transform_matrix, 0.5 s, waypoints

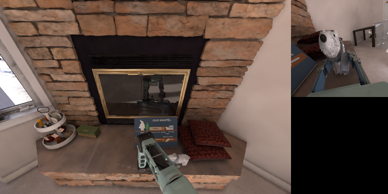R 421 -112 57, 14 -99 -7, -99 -14 2, 55. Base. Head 0 31. Camera 11 135 919, 86 0 -51, 0 -100 0
matrix: 0.028 -0.990 0.139 0.421 -0.062 -0.141 -0.988 -0.112 0.998 0.019 -0.066 0.057; gripper: 0.055
base: 0.000 0.000 0.000
head: 0.001 0.540

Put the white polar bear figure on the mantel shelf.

matrix: 0.015 -0.991 0.136 0.423 -0.067 -0.136 -0.988 -0.111 0.998 0.006 -0.068 0.157; gripper: 0.054
